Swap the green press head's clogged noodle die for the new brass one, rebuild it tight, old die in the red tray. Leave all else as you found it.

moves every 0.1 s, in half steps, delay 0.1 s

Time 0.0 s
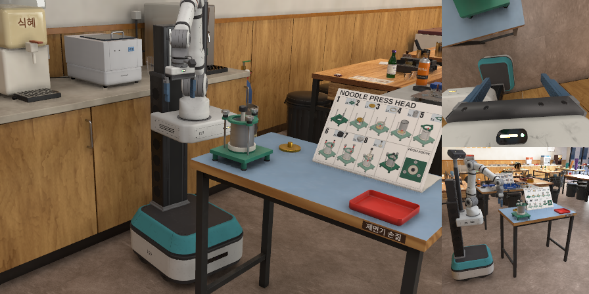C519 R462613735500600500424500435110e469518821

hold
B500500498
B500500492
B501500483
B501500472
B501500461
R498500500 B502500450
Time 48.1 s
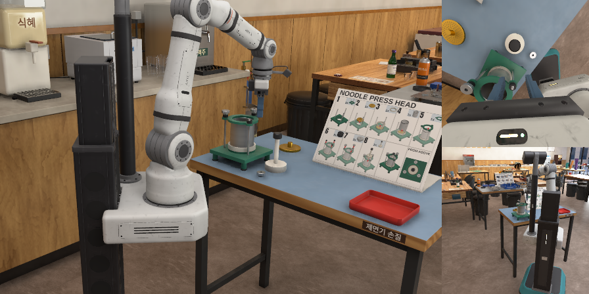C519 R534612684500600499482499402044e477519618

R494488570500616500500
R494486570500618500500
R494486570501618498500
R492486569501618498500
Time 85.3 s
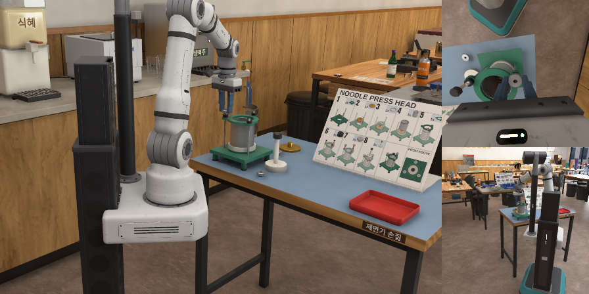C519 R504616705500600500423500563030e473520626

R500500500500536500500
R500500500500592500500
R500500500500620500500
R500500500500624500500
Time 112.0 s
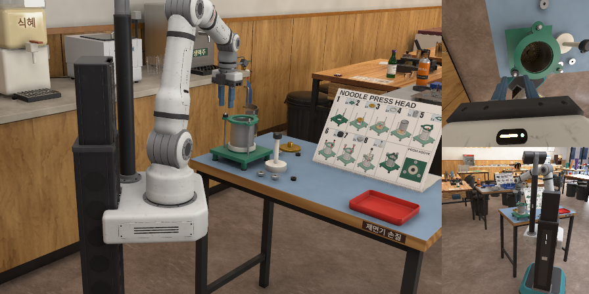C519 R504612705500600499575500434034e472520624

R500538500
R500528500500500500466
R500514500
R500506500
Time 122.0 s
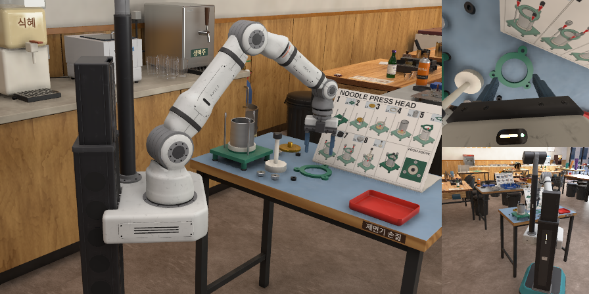C519 R586642677500600500596500472079e517539634

R422418530499516502500
R412430533499516502500
R404446537499518502500
R395462540500520503500
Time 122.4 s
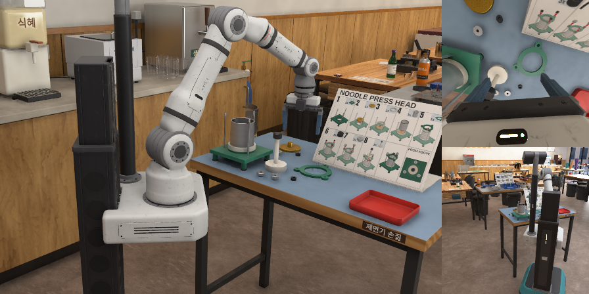C519 R569625683501600500592499461110e502529631

R392472540502522501500
R392476540500522500500
R391476542499520502500
R391476542500520503500
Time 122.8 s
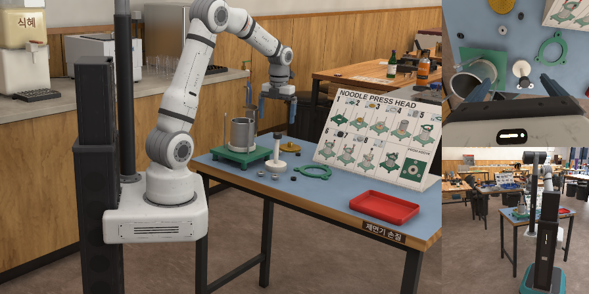C519 R547619691501600500585499448110e488524629

R395478540502520501500
R408480535500518500500
R427484529499514502500
R459492515500508503500
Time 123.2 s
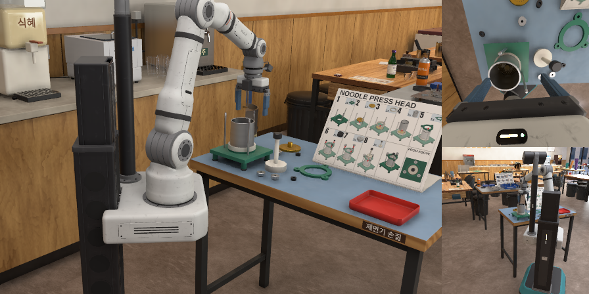C519 R526614699501600500577499436110e479521626

R486498505
R500500500
hold
hold
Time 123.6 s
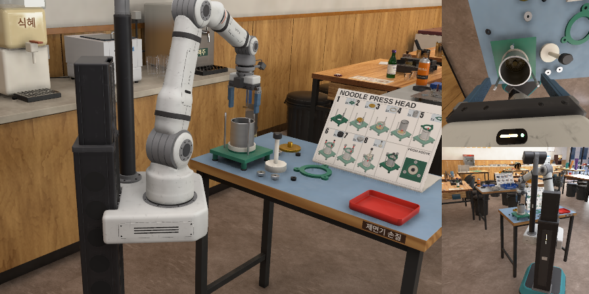C519 R520613701500600500575500434110e477521626

hold
hold
R500510500
R499522502
R499538502
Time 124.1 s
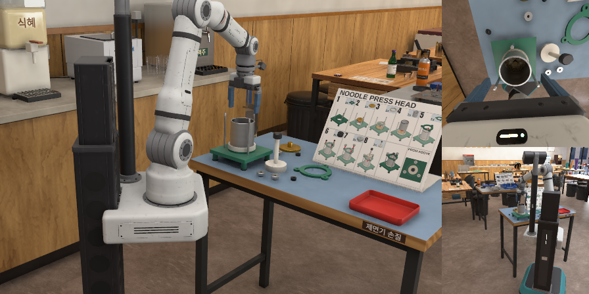C519 R520614701500600500575500434110e477521626

R500548500
R501556498
R500558500
R500546500
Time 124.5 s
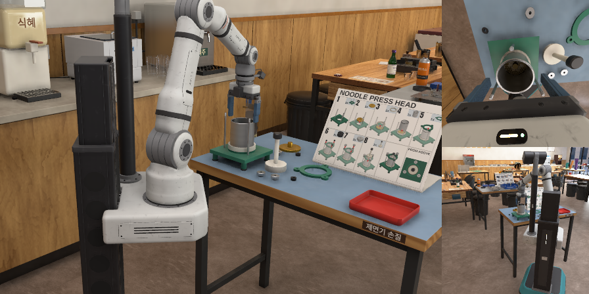C519 R520623701500600500575500434110e479522630

R498530499500500500460
R500514500500500500460
R500506500500500500460
R500502500500500500460
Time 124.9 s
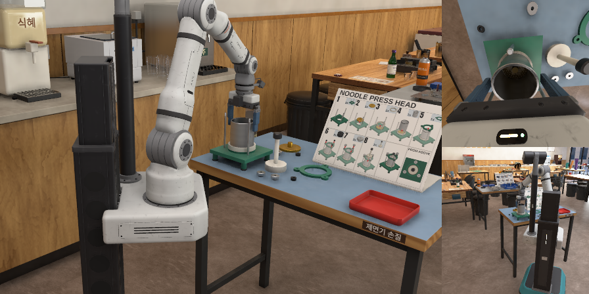C519 R520630701499600500575500434103e481523633

R498500499500500500460
R500498500500500500490
R500498500500500500490
R500498500500500500490
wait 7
R498488499
R498476499
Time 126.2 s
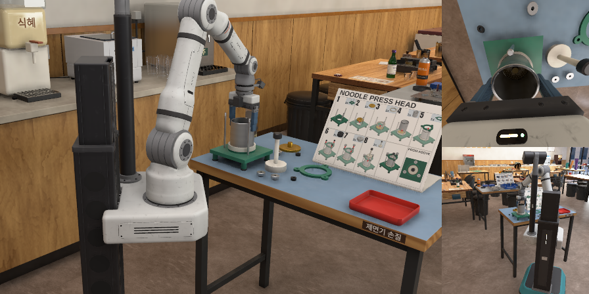C519 R520631701499600500575500434090e481523633

R500460500
R500448500
R502426501501500498500
R503410500
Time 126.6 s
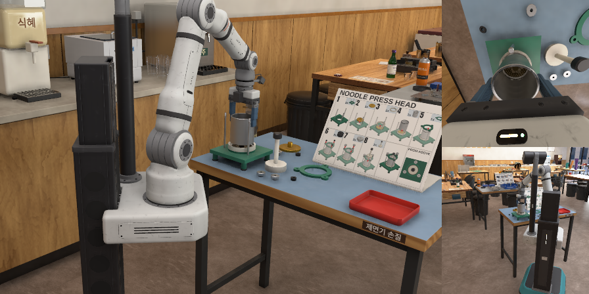C519 R520625701499600499575500434090e480522630

R503398500
R506392499
R519392501
R539404501
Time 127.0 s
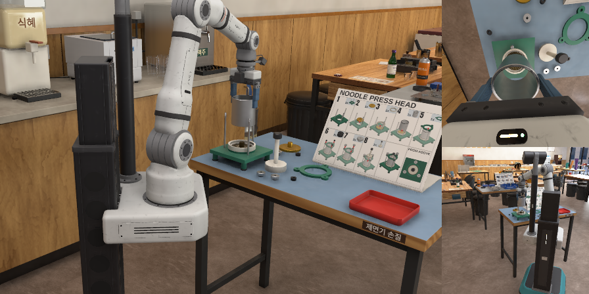C519 R521606701500600500575500434090e476520624

R572442503
R595484505
R601522504
R590546501
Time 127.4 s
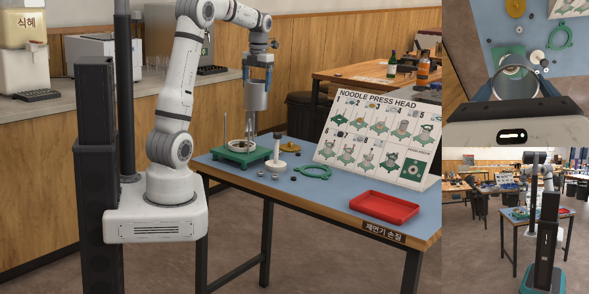C519 R534594702500600500575500434090e481522627

R574566500
R564578500
R559586501
R559586501
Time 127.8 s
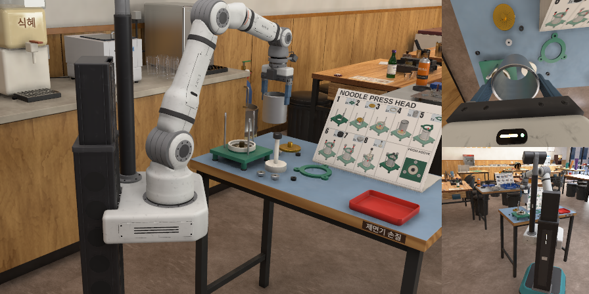C519 R553610703500600500575500434090e494528636

R558588502
R556586501
R544586500
R533580499
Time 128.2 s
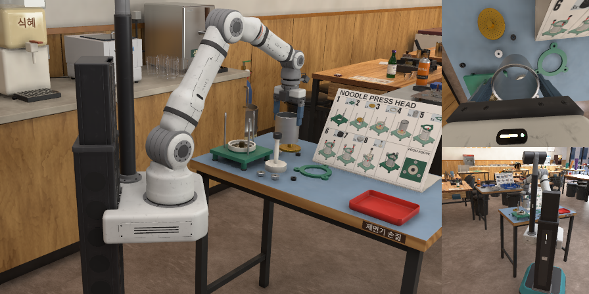C519 R563627703500600500575500434090e503534641

R516562499
R504540501
R497522500
R496522499500500500515
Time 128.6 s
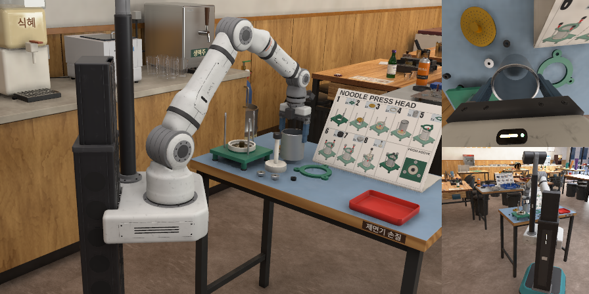C519 R568641703500600500575500434090e509539646

R498514499
hold
hold
hold
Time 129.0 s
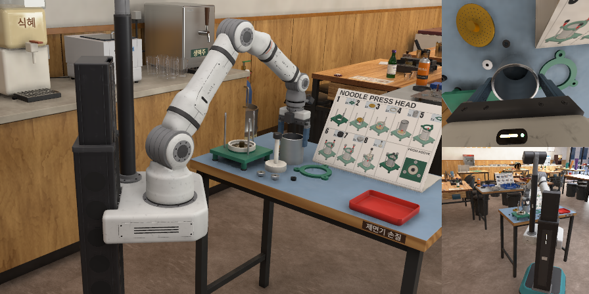C519 R568644703500600500575500434103e510540646

hold
hold
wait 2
R500502500
hold
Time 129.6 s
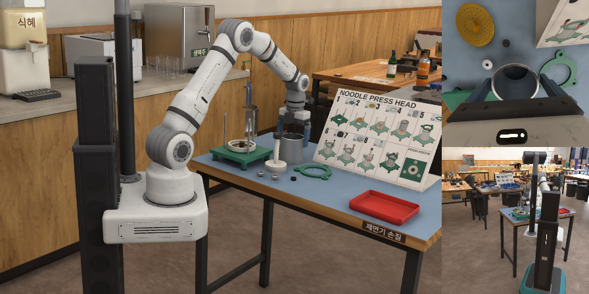C519 R568645703500600500575500434105e510540646

hold
hold
R497472500
R494444501500500500505
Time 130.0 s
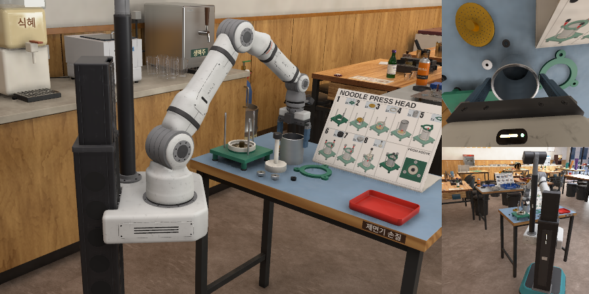C519 R568645703500600500575500434105e510541647

R481418499
R467410498
R450410498
R437416499
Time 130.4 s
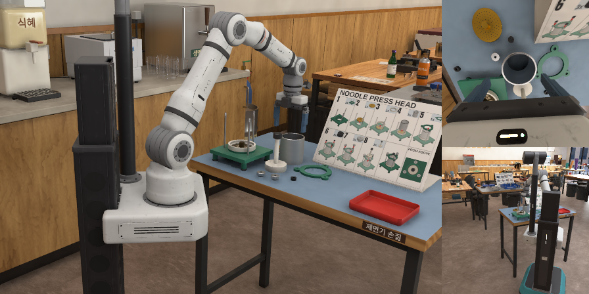C519 R561626703500600500575500434110e501533641

R428424497
R422432498
R412456498
R402482498
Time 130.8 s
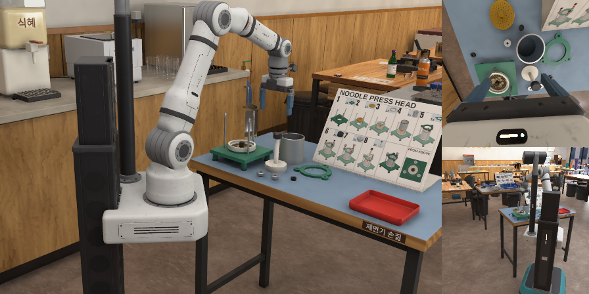C519 R548613702501600500575500434110e492527635

R396498496
R399502496
R414502497
R434502499
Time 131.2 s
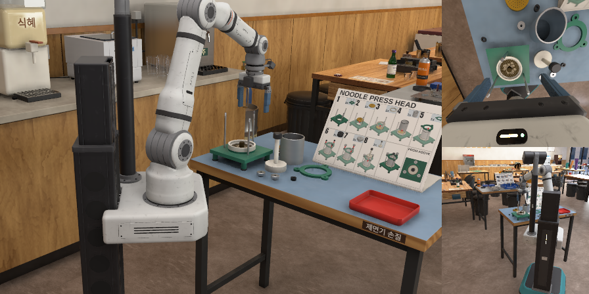C519 R525612701500600500575500434110e479521627

R464500499
hold
R500500500
hold
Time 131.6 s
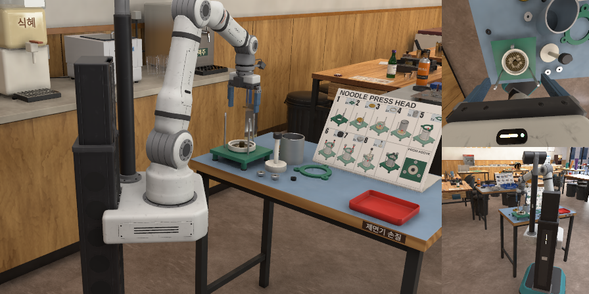C519 R520612701500600500575500434110e477521626

hold
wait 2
R500522500
R500550500
R500576500
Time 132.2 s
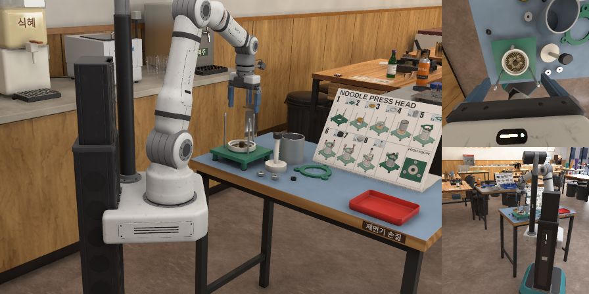C519 R520616701500600500575500434110e478521628

R500592500
R500600500
R500600500
R500584500
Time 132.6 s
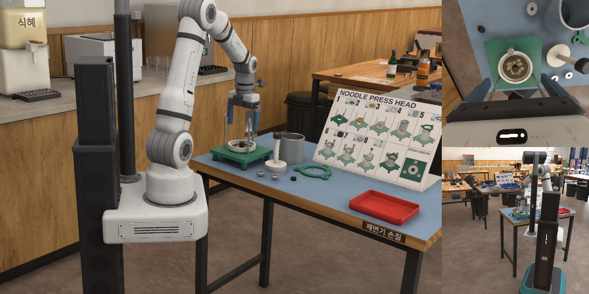C519 R520632701500600500575500434110e481524633

R498566499
R500544500
R500528500500500500460
R500514500500500500460
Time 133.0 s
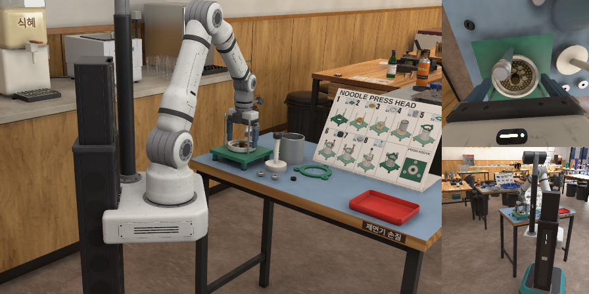C519 R520647701500600500575500434110e486527640

R498506499500500500460
R500500500500500500460
R500500500500500500490
R500500500500500500490
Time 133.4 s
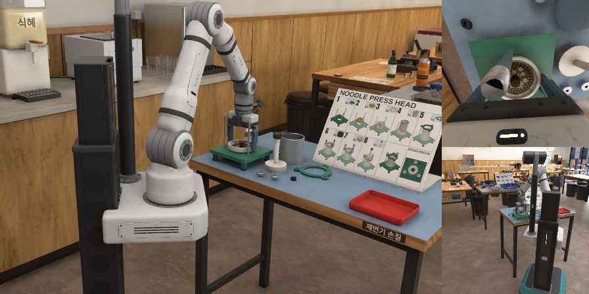C519 R520649701500600500575500434103e486528642

R500500500500500500490
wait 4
R500484500
R500466500
R500438500
R500418500
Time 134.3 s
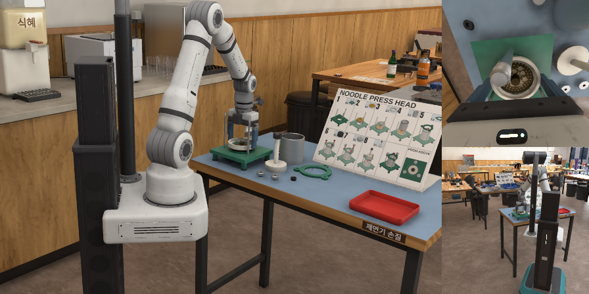C519 R520645701500600500575500434103e485527640

R500398500
R500386500
R502382501
R504388508
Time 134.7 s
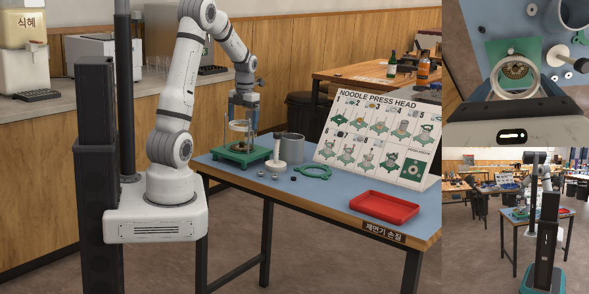C519 R520626701500600500575500434103e480522631

R521422540
R538462574
R552494599
R555508604
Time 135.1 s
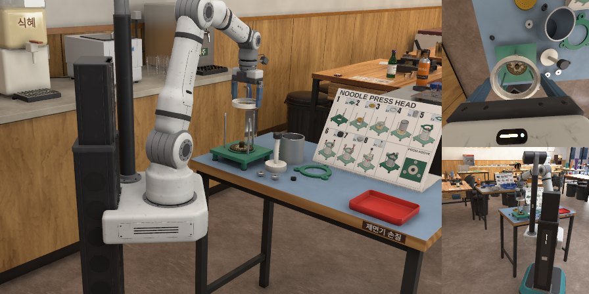C519 R525608712500600499575500434103e483525637

R552522599
R547540591
R537570569
R526598546
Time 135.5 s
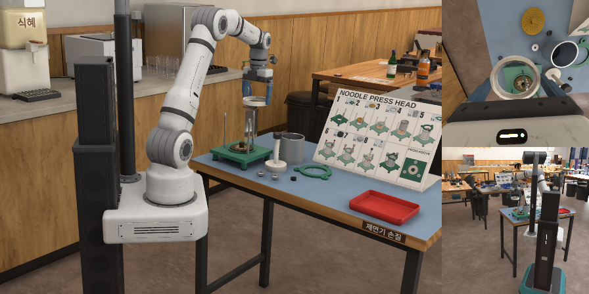C519 R535612729499600499575500434103e491534650

R518614533
R516616532
R516616532
R515614531
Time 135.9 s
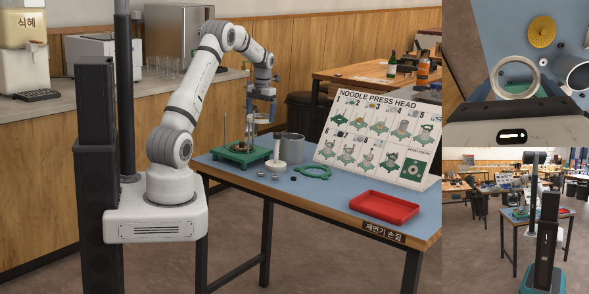C519 R539634738499600499575500434103e497544662

R512606524
R508592516
R504564508
R502538501501500498510
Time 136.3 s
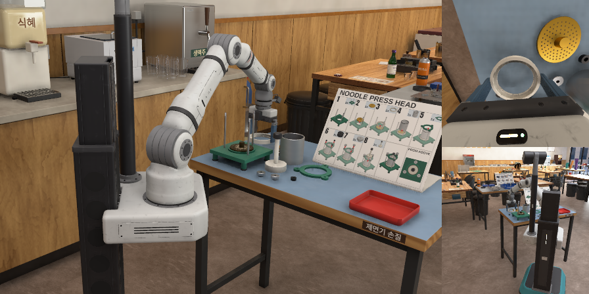C519 R542658743500600499575500434103e503557672

R498516499
R498508499
hold
hold
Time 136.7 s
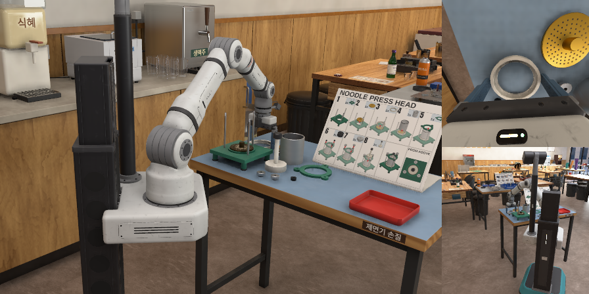C519 R542661743500600500575500434110e503557672

hold
R500484500500500500460
R498466499500500500460
R496442492500500500460
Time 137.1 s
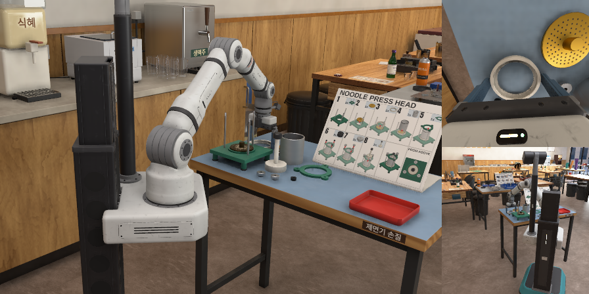C519 R542661743500600500575500434110e503557672

R492426484
R485410469500500500460
R479402460500500500460
R476400455500500500460
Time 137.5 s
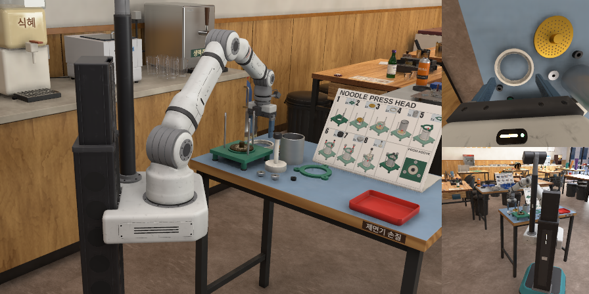C519 R540646740500600500575500434082e499549666

R474402451499500502463
R473404448
R472406447
R467418439
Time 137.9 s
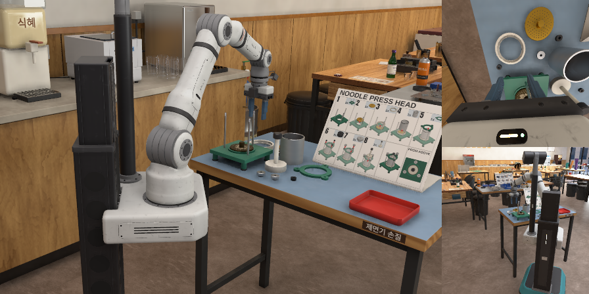C519 R534623729500600500575500434042e491533650

R461436427
R455464413
R451486408
R456498418
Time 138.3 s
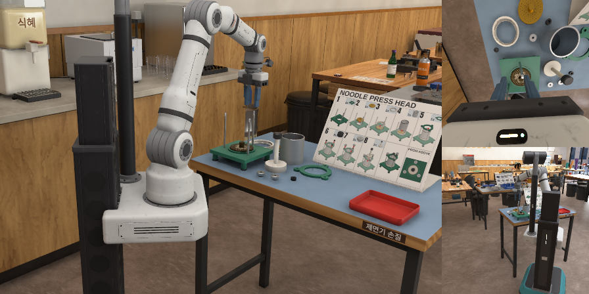C519 R527612715500600500575500434036e484526638

R465502435
R481502464
hold
R500500500
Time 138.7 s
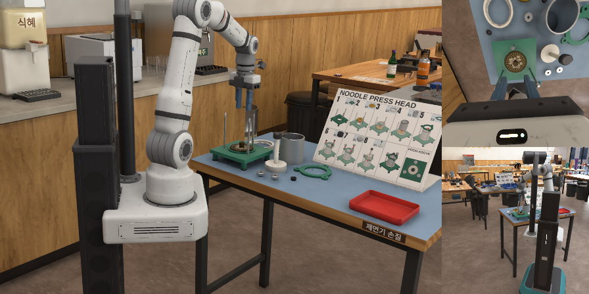C519 R520612701500600500575500434036e477521626

hold
hold
hold
hold
R500522500
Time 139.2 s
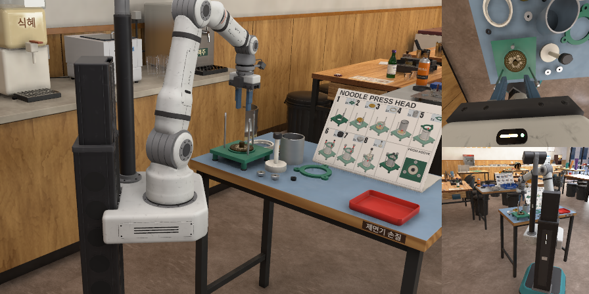C519 R520613701500600500575500434036e477521626

R500546500
R500574500
R500588500
R500598500
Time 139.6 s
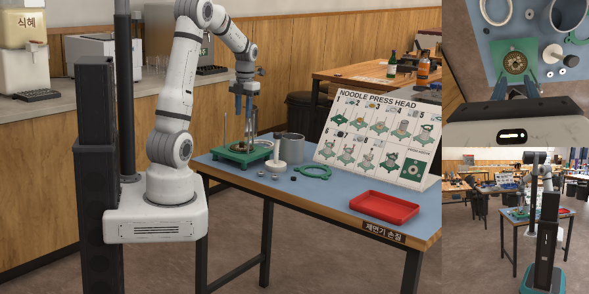C519 R520621701500600500575500434036e479522629

R500596500
R500582497
R500564497
R500544500
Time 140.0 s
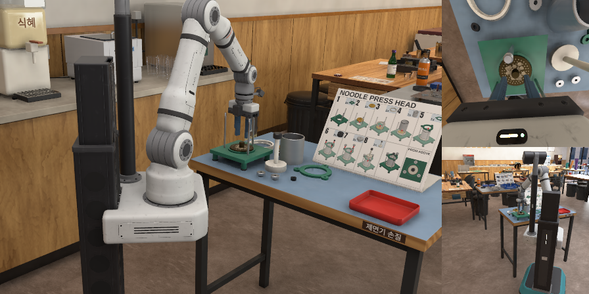C519 R520642701500600499575500434036e485526639

R500528500501500498464
R500512500
R500504500
hold
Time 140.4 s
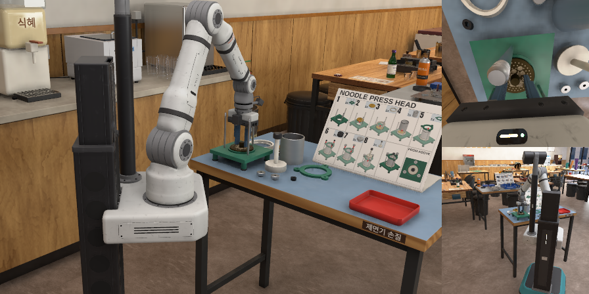C519 R520647701500600500575500434031e486527641

hold
hold
R500470500
R500436500
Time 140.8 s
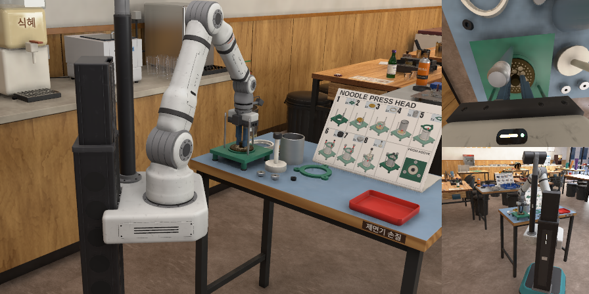C519 R520647701500600500575500434020e486527641

R500402500
R501386498
R503380500
R505382496
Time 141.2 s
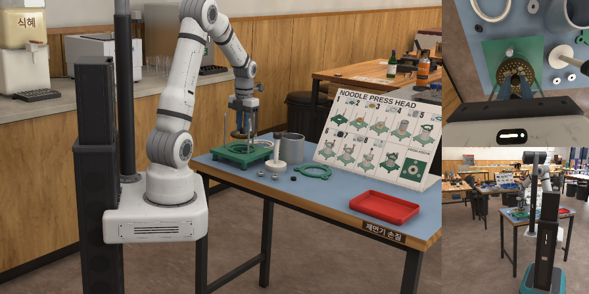C519 R520631701500600500575500434020e481523632

R511392488
R525404476
R548444454
R568486433
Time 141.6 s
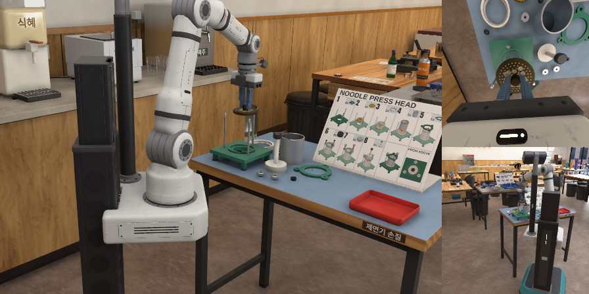C519 R523609699500600500575500434020e477520624

R578510420
R579514419
R578520420500500500500
R578524423
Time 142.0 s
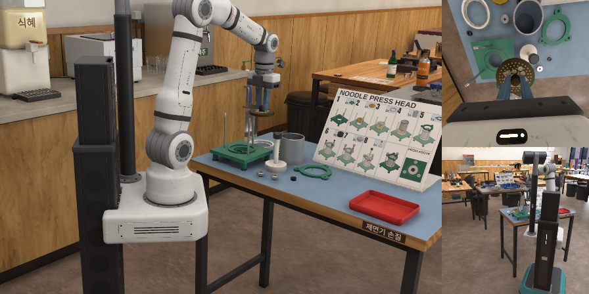C519 R538609684500600500575500434020e479520619

R578528423
R576530422
R576530422
R576530422
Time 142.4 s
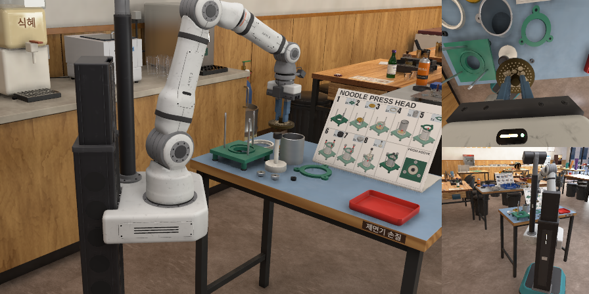C519 R554615668500600500575501434020e485520617

R576530422
R576532422
R578530423
R576530422
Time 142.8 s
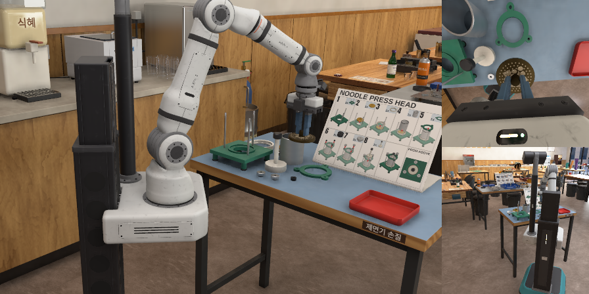C519 R570621652500600500575500434020e494523616

R576530422
R578532423
R578530423
R578530423
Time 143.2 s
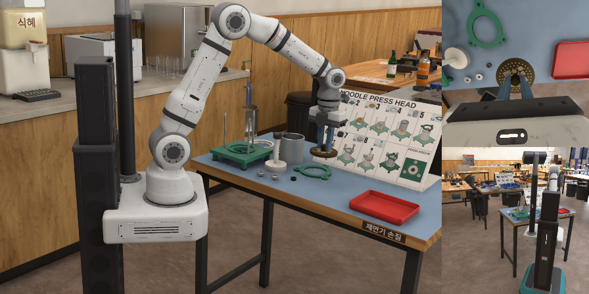C519 R586628636500600500575500434020e507528614

R576530422
R578532423
R577530425
R577530425
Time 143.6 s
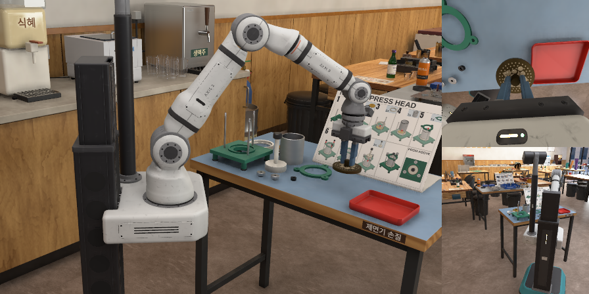C519 R602635620499600500575500434020e520535609

R576530422
R574530425
R564526435
R550518452
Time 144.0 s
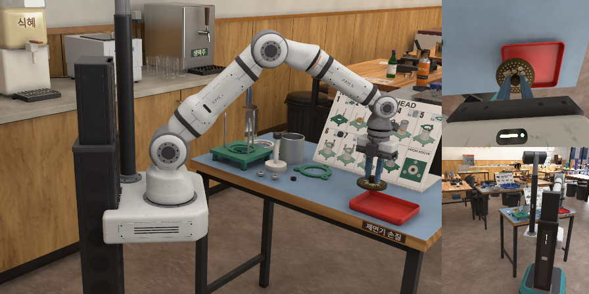C519 R618642604499600500575500434020e533546602

R530508472
hold
R500496500
hold
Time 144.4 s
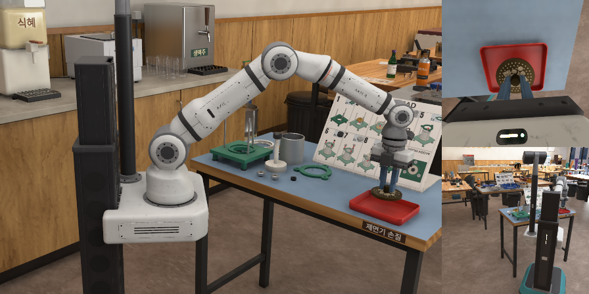C519 R625645598500600500575500434020e539552599

hold
R499506502
R497516500
R498526499
